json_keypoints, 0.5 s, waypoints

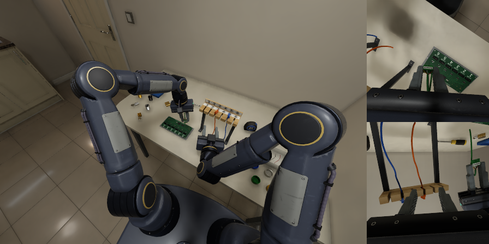R 440 49 214, 96 20 -18, -20 98 -1, 44. L 488 198 171, 0 -19 -98, -29 94 -18, 20. Camera 43 30 733, 58 23 -78, 37 -93 0
{"right": {"points": [324.6, 25.0, 235.4, 446.9, 17.5, 214.5, 433.8, 80.3, 214.2]}, "left": {"points": [488.6, 219.8, 289.1, 482.7, 216.4, 167.7, 494.1, 178.8, 174.7]}}

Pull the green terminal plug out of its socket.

{"right": {"points": [324.6, 25.1, 235.4, 446.9, 17.6, 214.5, 433.8, 80.4, 214.2]}, "left": {"points": [498.3, 221.1, 319.4, 469.2, 182.2, 209.2, 481.9, 167.2, 212.9]}}
